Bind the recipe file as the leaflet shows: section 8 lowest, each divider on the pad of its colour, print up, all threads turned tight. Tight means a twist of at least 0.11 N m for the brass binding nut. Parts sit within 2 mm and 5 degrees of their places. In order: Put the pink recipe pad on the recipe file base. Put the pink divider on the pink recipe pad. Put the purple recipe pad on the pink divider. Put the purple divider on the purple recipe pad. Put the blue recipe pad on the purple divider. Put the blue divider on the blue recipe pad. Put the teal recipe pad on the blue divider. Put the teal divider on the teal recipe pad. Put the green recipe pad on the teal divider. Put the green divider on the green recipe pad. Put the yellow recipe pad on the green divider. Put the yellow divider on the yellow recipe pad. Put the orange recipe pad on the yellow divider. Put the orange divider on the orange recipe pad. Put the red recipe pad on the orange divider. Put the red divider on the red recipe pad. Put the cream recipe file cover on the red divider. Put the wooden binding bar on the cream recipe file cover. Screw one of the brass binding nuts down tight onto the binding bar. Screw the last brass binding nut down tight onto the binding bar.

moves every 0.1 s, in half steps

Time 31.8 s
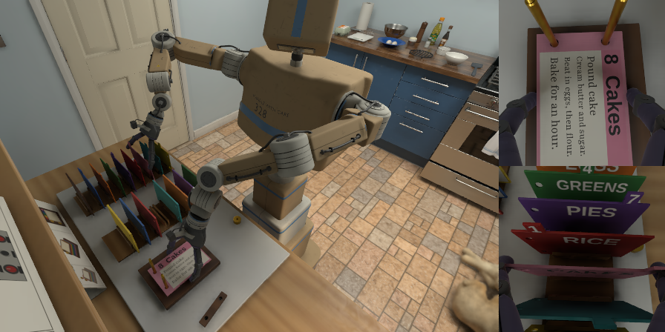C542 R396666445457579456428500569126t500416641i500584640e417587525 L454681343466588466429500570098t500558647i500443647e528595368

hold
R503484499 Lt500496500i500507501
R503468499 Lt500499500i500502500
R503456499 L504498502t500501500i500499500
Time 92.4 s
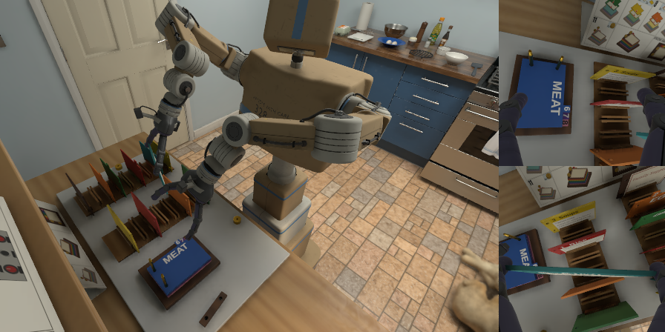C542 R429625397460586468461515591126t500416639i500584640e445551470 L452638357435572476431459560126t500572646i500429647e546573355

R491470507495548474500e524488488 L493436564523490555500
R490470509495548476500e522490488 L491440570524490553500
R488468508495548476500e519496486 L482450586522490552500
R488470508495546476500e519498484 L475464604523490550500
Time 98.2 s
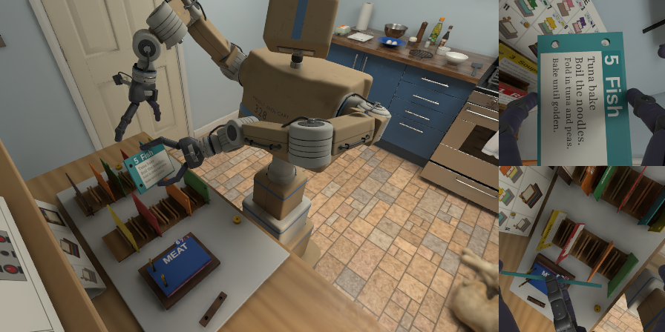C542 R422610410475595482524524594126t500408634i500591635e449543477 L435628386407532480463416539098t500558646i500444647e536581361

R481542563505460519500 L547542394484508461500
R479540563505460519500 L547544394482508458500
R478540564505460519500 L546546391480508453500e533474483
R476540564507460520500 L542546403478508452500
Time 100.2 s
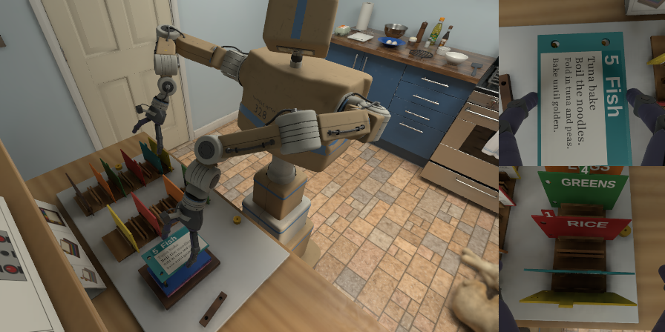C542 R403655452460582459428500570126t500408634i500591635e420582531 L454662343467588466428500570098t500558646i500444647e529580369

hold
hold
R503496497 L504498500
hold
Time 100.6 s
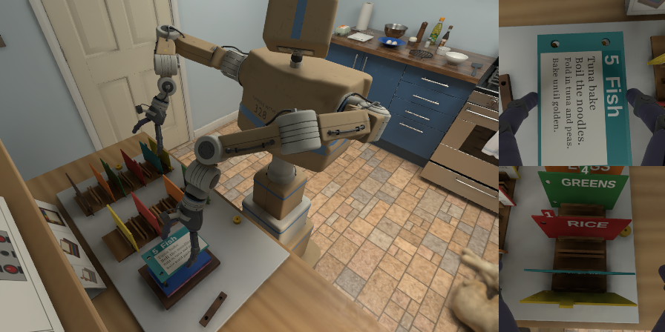C542 R403655452460582459428500570126t500408634i500591635e420582531 L454662343467588466428500570098t500558646i500444647e529580369

hold
hold
R504508500 L504498500
R504522500 L504500500
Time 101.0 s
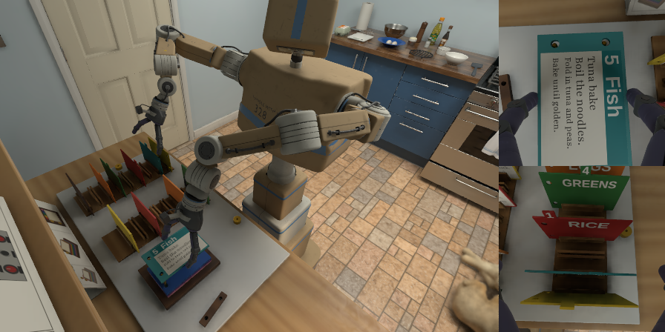C542 R403655452460582459428500570126t500408634i500591635e420583531 L454662343467588466428500570098t500558646i500444647e529580369

R504534500 L504506500i500509500
R504540500 L504510500
R504536500 L506512500
R504526502 L506512500
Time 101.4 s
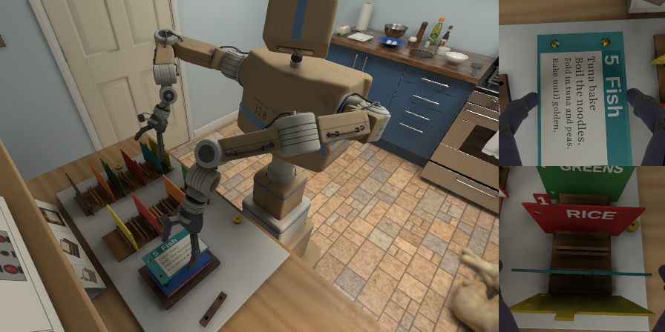C542 R403664452460582459428500570126t500408634i500591635e419586530 L454664343467588466428500570098t500558646i500444646e529582369

R504512502
hold
L504496502
hold
Rt500505504i500495504 L504500502
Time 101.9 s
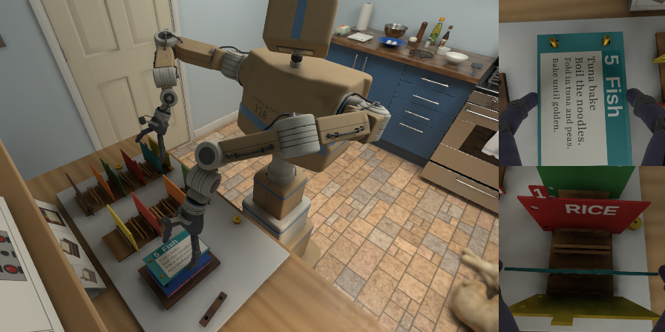C542 R403666452460582459428500570126t500408634i500591635e419588530 L454665343467588466428500570098t500558646i500444646e529583369

Rt500512508i500489508 L504510500
R504498500t500511508 L504522500
Rt500502501i500497502 L504536502
Rt500502501i500493503 L504542502500500500500e490546503
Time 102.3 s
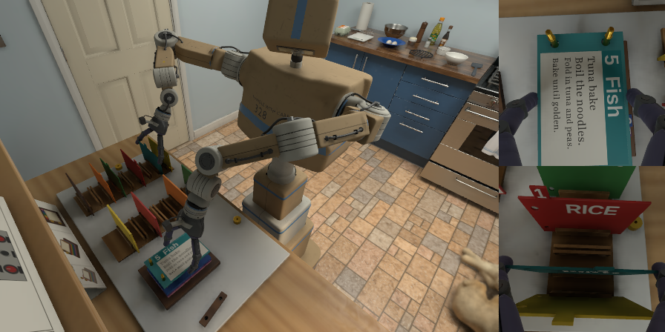C542 R403666452460582459428500570126t500415640i500586640e419588530 L454670343467588466428500570098t500558646i500444646e528586369

Rt500504501i500490504 L504536500
L504528500
Rt500507504i500490505 L504512502
Rt500507504
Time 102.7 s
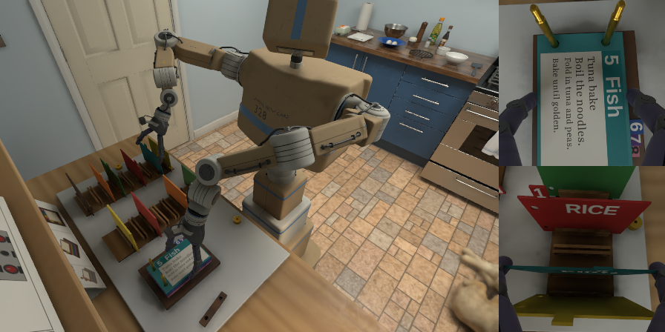C542 R403666452460582459428500570126t500416640i500583640e419588530 L454677343467588466428500570098t500558646i500444646e528592369

hold
L504498500
hold
hold
R503482499 Lt500495501i500507501
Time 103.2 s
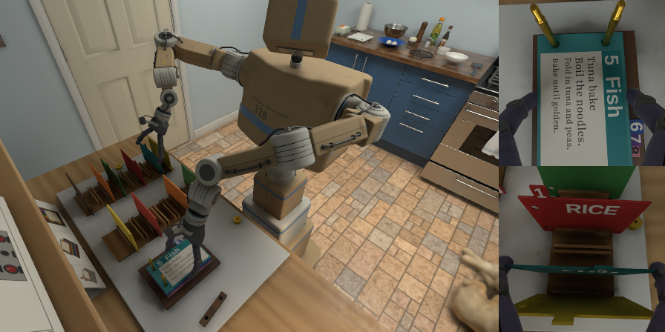C542 R403666452460582459428500570126t500416640i500584640e419588530 L454677343467588466428500570098t500558646i500444646e528592369

R503466499 L504496500t500498500i500502500
R503456499 Lt500501500i500499500
R504448500 L504492502t500503500i500497500
R504430500 L504472502t500505500i500495500
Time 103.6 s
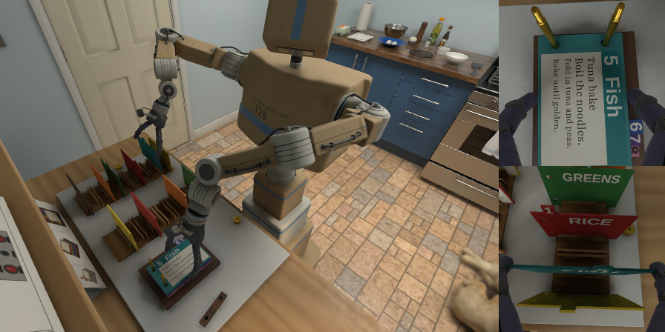C542 R403656452460582459428500570126t500416640i500584640e420584531 L454676343467588466428500570103t500560646i500441646e528591369

R502416501e510458502 L506448502t500513500i500485500
R503398499 L505416504501498503500t500511500i500488500
R506392496 L503394510505496509500t500506500
R514394477500512496500e514428467 L501388524510494523500
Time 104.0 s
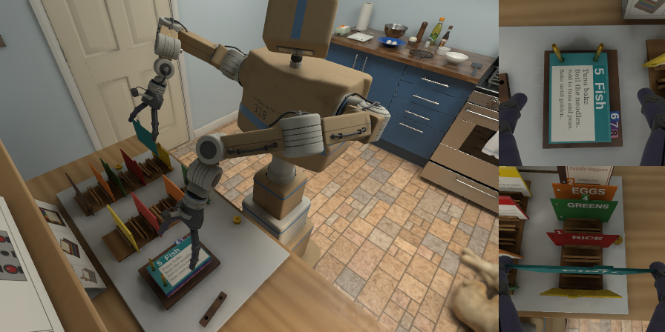C542 R404635451460582459429501570126t500416640i500584640e422575532 L454657345463587467427495568126t500572646i500428646e531581367

R520408456498524488500e522400436 L499398540516492541500
R527432433497538481500e528398405 L496414548518490551500
R535456419496548479500e527420386 L493428553521490554500
R537472414495550476500e532438379 L493436555523488555500
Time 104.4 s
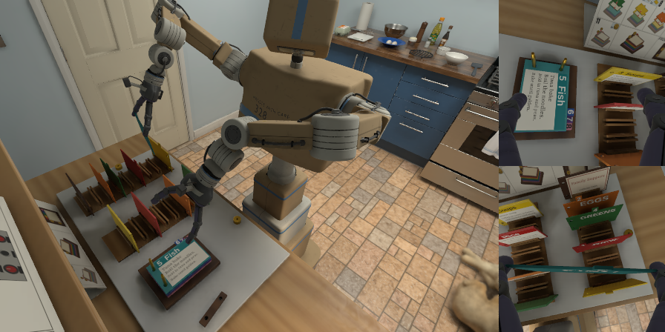C542 R409623437461586468453511588126t500416640i500584641e428556514 L451640355436572474431460560126t500572646i500428646e544573356

R537474414493550475500e539448382 L489436558523488555500
R537474414493552475500e540466387 L490438563521490554500
R537476414493550475500e541482389 L488444566521490554500
R537476414493550475500e551486396 L482454581521488554500
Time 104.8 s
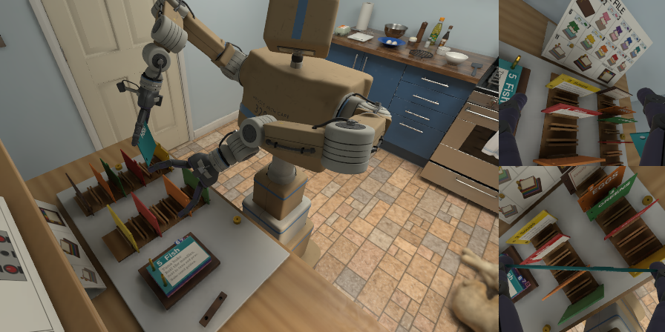C542 R417619419468592478492520598126t500416640i500584641e437548490 L448627368414546476449428546126t500572646i500428646e550575351

R535474415492550477500e557494398 L476464601519488553500
R531478424493546480500e552508404 L471480613516490545500
R527480433492540482500e552512415 L466494620513492538500
R523484449493530486500e545510436 L460496603510494528500
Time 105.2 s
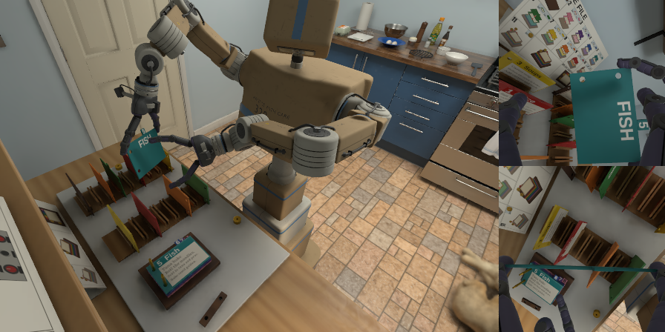C542 R424615403476596483527523594126t500416640i500584641e449547470 L440623391406521474471411534126t500572646i500428646e537584359

R515488467495520491500e533510457 L459492570506496517500
R508492486 L462492534503500510500
R503496497498502499500 L466494510
L469498496
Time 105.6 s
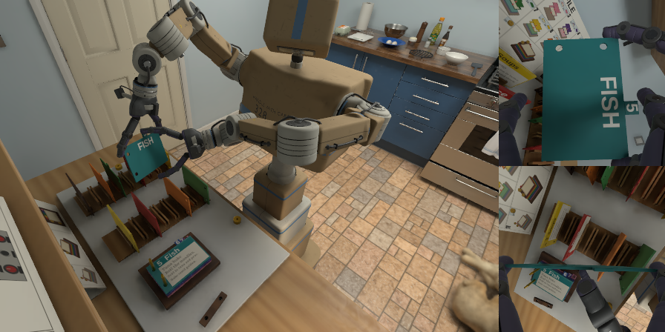C542 R425614400478596483533523591126t500416640i500584641e453548465 L432622396405516474476408532126t500572646i500428646e529585368

R504498502 L474500494
L486500497
hold
hold
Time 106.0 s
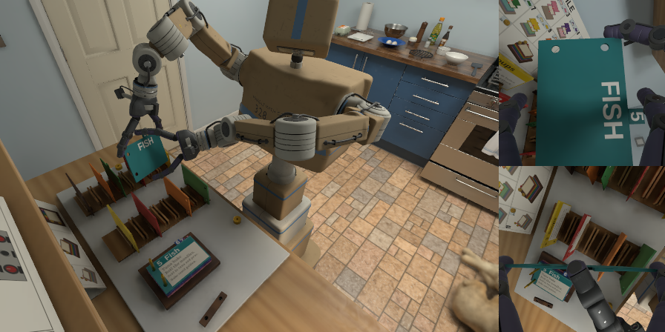C542 R425614399478596483533524591126t500416640i500584641e453548466 L429622396405516474476408532126t500572646i500428646e528584370

hold
hold
hold
R503498503
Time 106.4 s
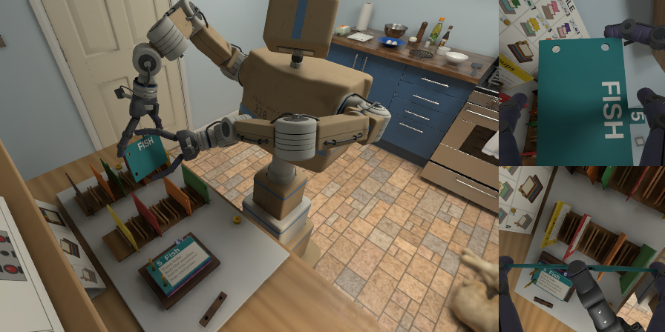C542 R425614400478596483533524591126t500416640i500584641e453548466 L429623396405516474476408532126t500572646i500428646e528584370

R502498505
hold
hold
hold
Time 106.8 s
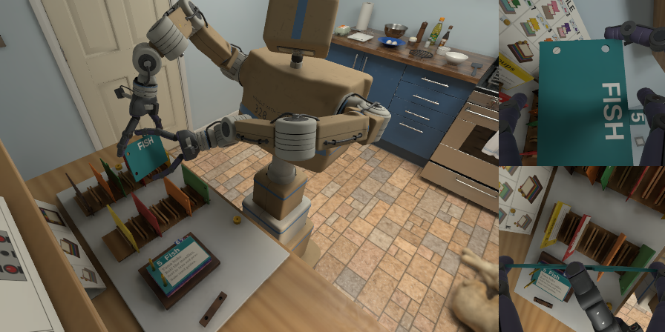C542 R425614400478596483533524591126t500416640i500584641e453548466 L429623396405516474476409532126t500572646i500428646e528584370

L504496502500498500500t500488500i500513500
L504498502499498502500
Lt500490500i500511500
Lt500502500i500502501
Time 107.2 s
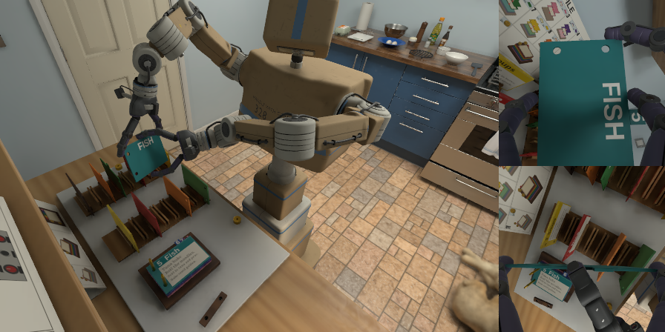C542 R425614400478596483533524591126t500416640i500584641e453548466 L429623396405515473476408532102t500560646i500441647e528584370

Lt500499501i500506502
Lt500497501i500508501
Lt500495500
Lt500495500i500507500
Lt500494500i500507500
Li500508500
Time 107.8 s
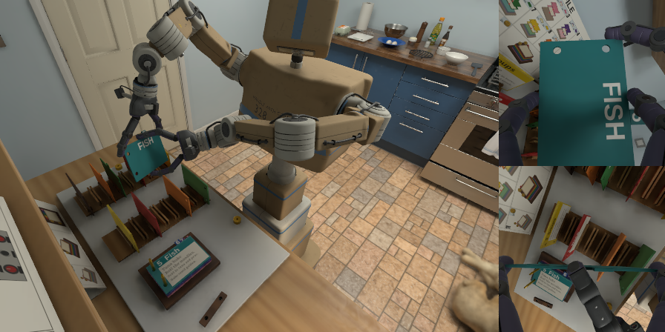C542 R425614400478596483533524591126t500416640i500584641e453548466 L429623396405515473476408532098t500559646i500444647e528584370

Lt500494500i500509500
hold
Lt500495501i500507501
Lt500497501i500505501
Rt500505502i500493503 Lt500496501i500506501
Rt500502501i500498501 Lt500495500i500509500
R503496503t500499499i500501499 Lt500494500
Rt500496498i500503498 Lt500493500i500510500
R501496503t500495496i500504497 Li500509501
R501494503t500493494i500506495
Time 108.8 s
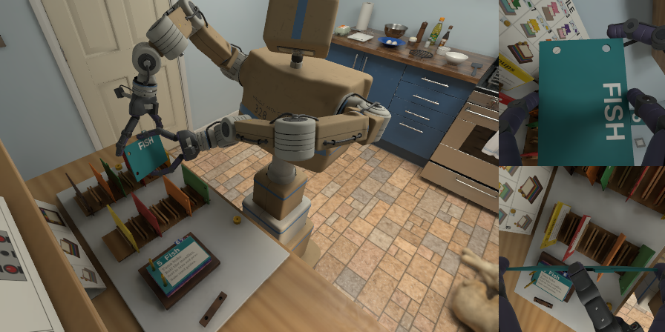C542 R424614400478596483533524591126t500412637i500588638e453548466 L429623396405515473476408532098t500559646i500445647e528584370

R503492503t500495496i500504496
R501478509i500503498
R496462516i500501500 L505498498499500497500
R496464526 L511504483497502492500
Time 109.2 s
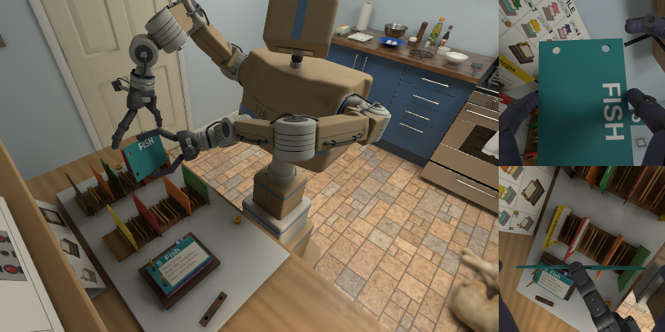C542 R423609402477596483533524591126t500408634i500592635e454546467 L429623395405517473475409533098t500558646i500444647e528584370

R500476532502498501500 L520514461493504484500e524494467
R518506529504486506500 L532526431489506474500
R537528521504474512500 L543536405486508464500
R547542517505464515500 L548540392485508457500
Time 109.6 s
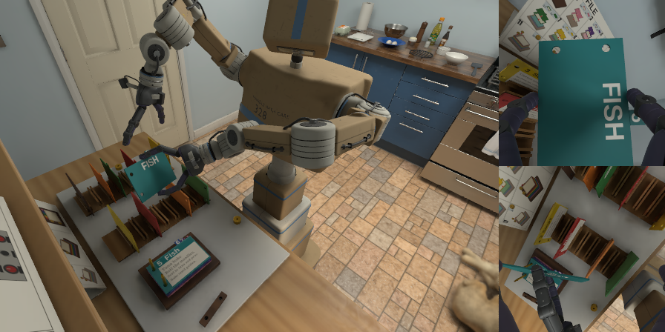C542 R427611407474595482519524595126t500408634i500591635e451543474 L436630379409534476458419542098t500558646i500444647e536581361

R549544518506458517500 L549542390484510455500
R548544520508454518500 L547544394484510455500
R547546521507454520500 L547546394484510450500
R546544519506454517500 L542544407482510448500
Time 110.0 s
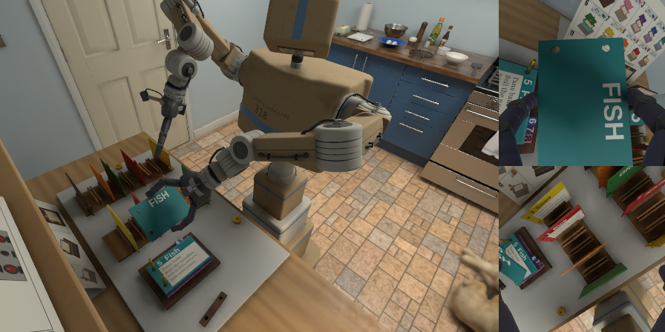C542 R437622411467591476483519597126t500408634i500591635e448543478 L446641356424561476438444554098t500558646i500444647e546576353

R544544518506454517500 L535542419479512446500
R544544520508456518500e505500493 L526542441479512446500
R546548521507454520500 L519538458480510444500
R541546521506456517500 L515532474481510447500
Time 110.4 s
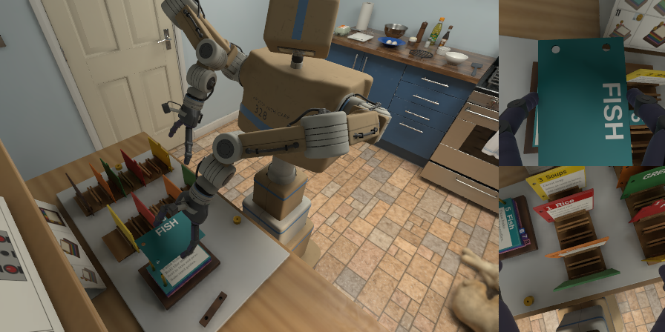C542 R446632414463588469450510586126t500408634i500591635e449543477 L452651344451582471428480566098t500558646i500444647e540574359

R539546520507460516500 L511528483482508454500
R533550515505468513500 L506526491489506469500
R528556511504474510500 L505526498493502484500
R521560506501482507500 L504524500
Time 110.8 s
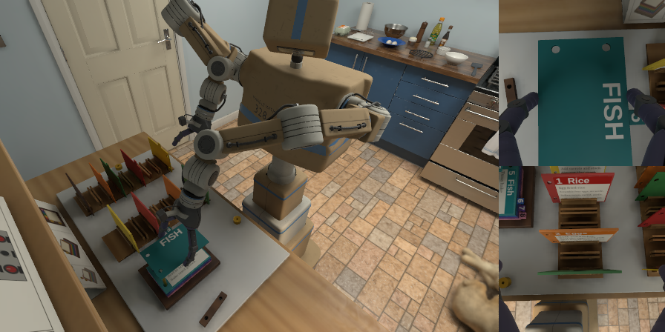C542 R452643417463585463431501573126t500408634i500591635e450546471 L453658341467588467428499569098t500558646i500444647e530577370

R516560504500488504500 L504520502498500499500
R509552504501494503500e501534460 L504516502
R505540504e499528470 L504514502
R501522503e496518483 L504508502500500500500
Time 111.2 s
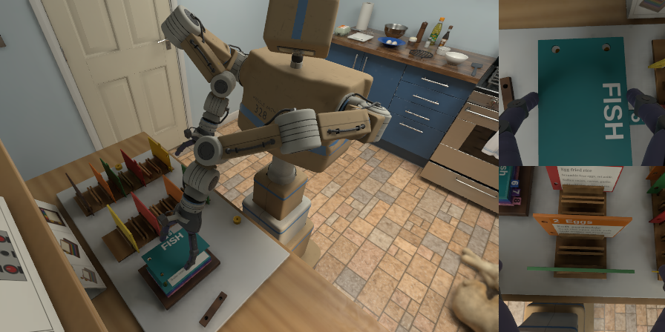C542 R453654418463585463429500570126t500408634i500591635e451553462 L454662341467588467428499569098t500558646i500444647e529580370

hold
hold
L503496503
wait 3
R504498502 L501496503
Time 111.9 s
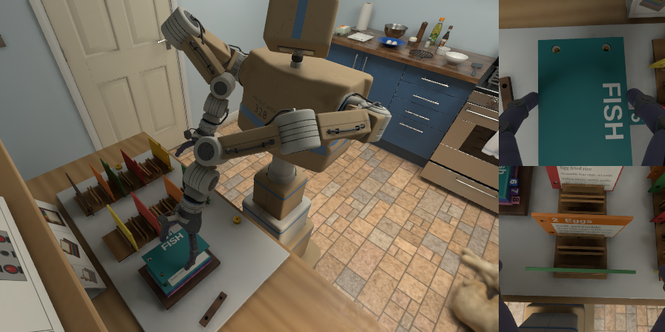C542 R453654418463585463429500570126t500408634i500591635e451553462 L453662341467588467428499570098t500558646i500444647e529580370

hold
hold
hold
R502510501 L504500502498500499500
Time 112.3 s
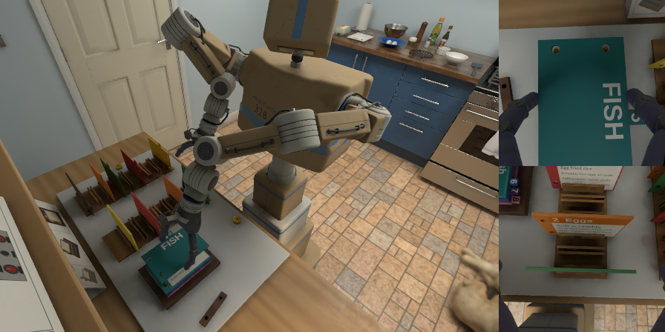C542 R453655418463585462429500570126t500408634i500591635e451554461 L453661342467588466428499570098t500558646i500444647e528580371

R502524501 L503502503
R502536501 L503506503
R503540503 L503510503
R503536503499498502500 L504514502e494526498
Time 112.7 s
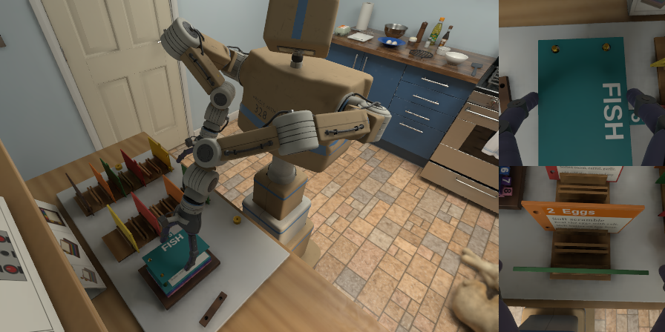C542 R453663418463585463429500570126t500408634i500591635e450559457 L453664342467588466428500570098t500558646i500444647e528581371

R503526503 L504514502e494526498
R502514501 Le496518500
L504500502
hold
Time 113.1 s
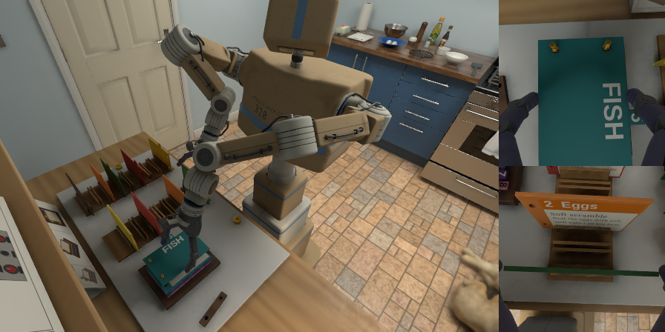C542 R453666417463585462428499570126t500408634i500591635e450563454 L453666342467588466428500570098t500558646i500444647e528584370

hold
Rt500505504i500493505 L504508502
R501498503t500511508i500488508 L504520502
Rt500511508 L503532503
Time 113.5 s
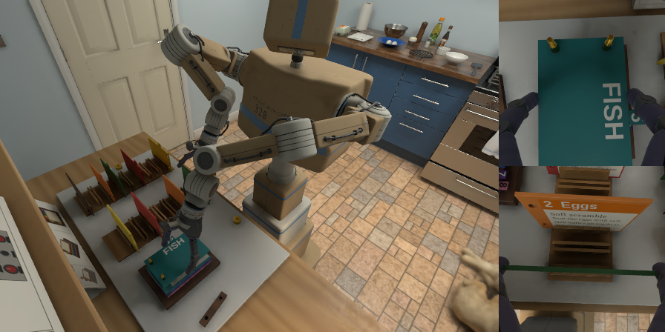C542 R453666418463585462428499570126t500414639i500585640e450563454 L453669342467588466428500570098t500558646i500444647e528586370

Rt500501500i500496502 L503536503
Rt500502500i500492503 L502532501497500501500e496538498
Rt500504501i500490504 L504524502e497532497
Rt500507504i500490505 L504510502e498518499
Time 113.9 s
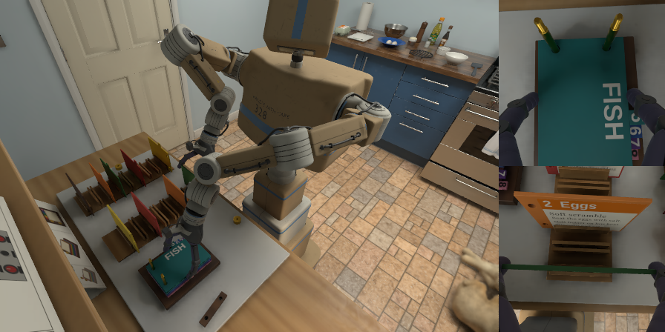C542 R453666418463585462428499570126t500414638i500583641e450563454 L453675342467588465428500570098t500558646i500444647e527592370

L504500502
Ri500492504
Rt500506503
hold
hold
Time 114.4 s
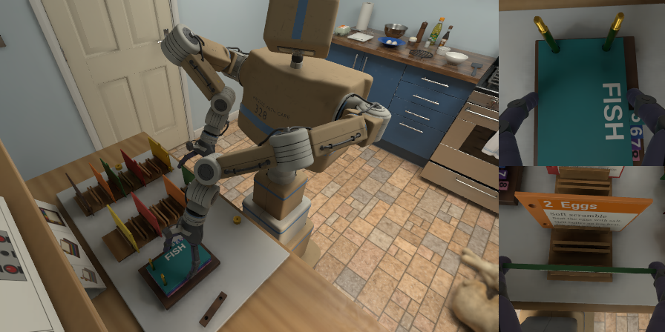C542 R453666418463585462428499570126t500415639i500583641e450563455 L453676342467588465428501570098t500558646i500444647e527592370

R502482501 Lt500497501i500505501
R504466502 Lt500500501i500501500
R503454503 Lt500502500i500498500
R501446503 L504492502t500504500i500496500
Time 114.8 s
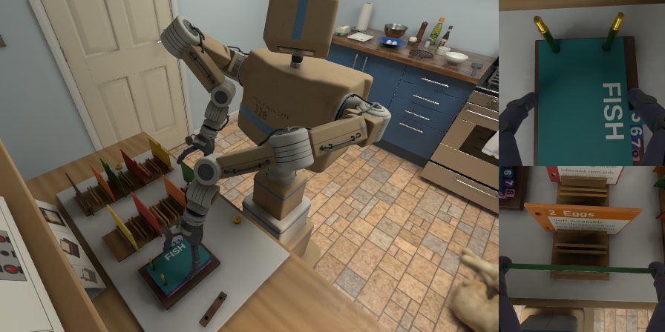C542 R453659418463585462428499569126t500415639i500583641e450558458 L453676342467588465428501570101t500560646i500443647e527592370

R502428501 L503472503t500510499i500489500
R502408501501502498500e500438563 L503448503t500509500i500487500
R498392499499504497500e501434576 L502414505502498505500t500508500
R493388495498512495500e502446574 L503392514506498511500
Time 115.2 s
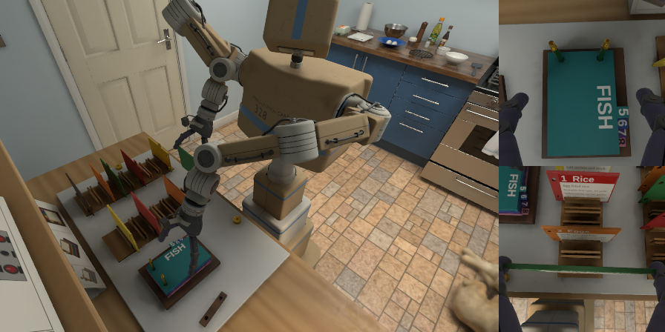C542 R452639417463585462430501571126t500415639i500583641e451546470 L453663343465587466428498569125t500571646i500429647e529585368

R478406485496528488500e495470554 L501390530513496527500t500501500
R464432472495544481500e489492526 L499404545519492542500
R455454467494552478500e490506504 L499420551523490550500
R453462466492554477500e492510493 L497432555524490553500
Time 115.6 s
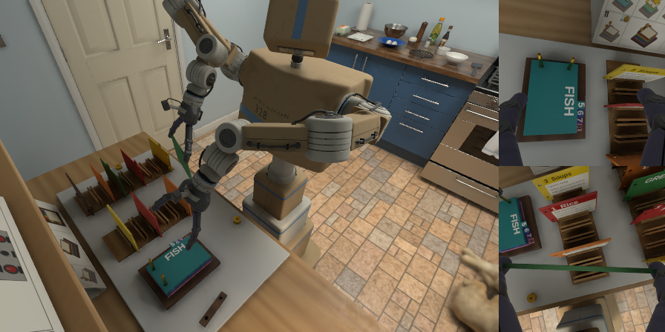C542 R444626412465589471457512589126t500415639i500583641e450542478 L452644352441576473429467563126t500571646i500429647e542575358

R452464470492554477500e495512487 L497438559524492553500
R451464471492554477500e498512480 L497438561525492555500
R451464471492554477500 L495442565525490555500
R452466470491554479500 L493446571525490555500
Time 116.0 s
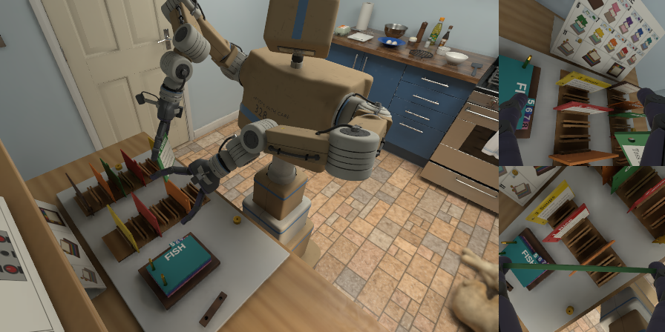C542 R434619405471593479498521598126t500415639i500583641e449544475 L450631365417552479445433550126t500571646i500429647e552577349

R456468471490550481500 L484454586524492553500
R460470475492544482500 L477464603522492552500
R470476483495532487500 L470478617520492547500
R480484492495522491500 L466492620516492539500
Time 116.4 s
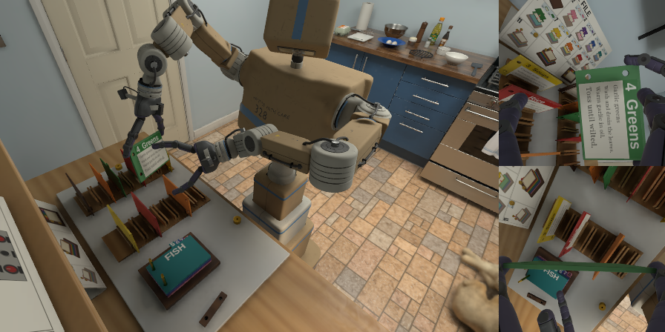C542 R427614400477596483528523593126t500415639i500583641e452547468 L444624386405524480470411536126t500571646i500429647e545587351

R491490496497512497500 L461492601512494529500
L460488572508498518500
R504496502499500502500 L460490535
Rt500506503i500493503 L464492509500500504500
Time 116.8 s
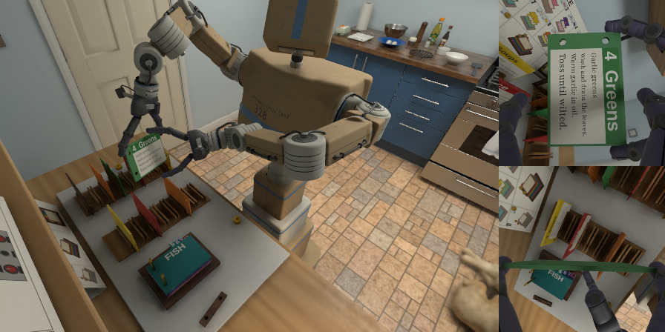C542 R425614400478596482532524592126t500415639i500583641e452548466 L435622398403515479479407531126t500571646i500429647e533590362

R504498502 L468496498
L476500497
L486500497
hold
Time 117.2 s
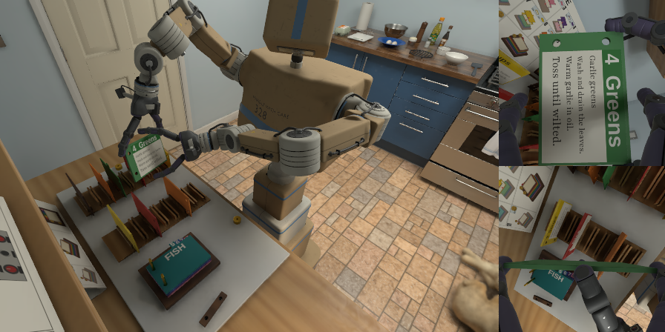C542 R425614400477596482531524592126t500416640i500583641e452548466 L430623397403514479480407531126t500571646i500429647e531590364

hold
L504496502
Lt500494500i500505500
L499498502499500502500t500487500i500512500
L497498501498502504500t500488500
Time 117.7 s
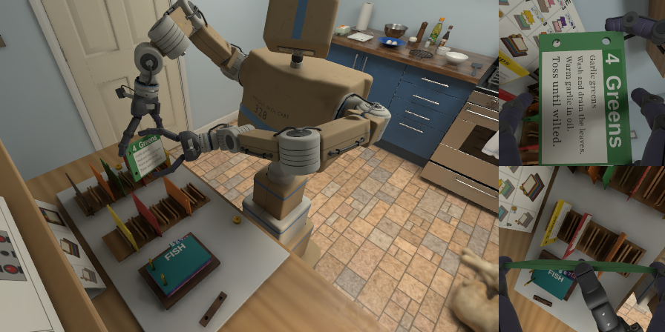C542 R425614400477596482531524592126t500416640i500583641e452548466 L429623397403513479481407531108t500562646i500438647e531589365

Lt500497500i500501500
Lt500500501i500504501
Lt500498501i500507501
Li500508501
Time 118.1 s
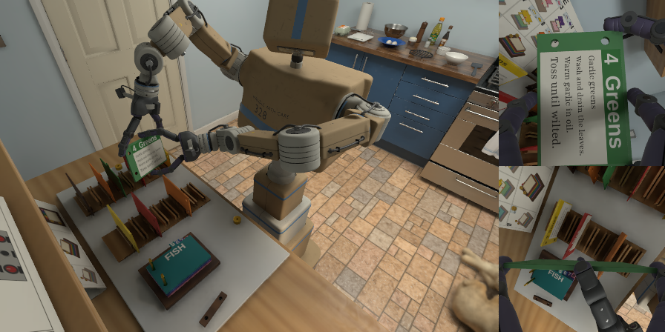C542 R425614400477596482531524592126t500416640i500584641e452548466 L429623397403512480482407532100t500559647i500443648e530588365

Lt500498499i500497499
Rt500507503i500491504 Li500501500
Lt500496500i500507500
hold
Lt500494501i500508501
Lt500493501i500508501
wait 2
Rt500503502i500495503
R503496503t500500501i500500501
Rt500498498i500502498
R503494503t500496497i500503497
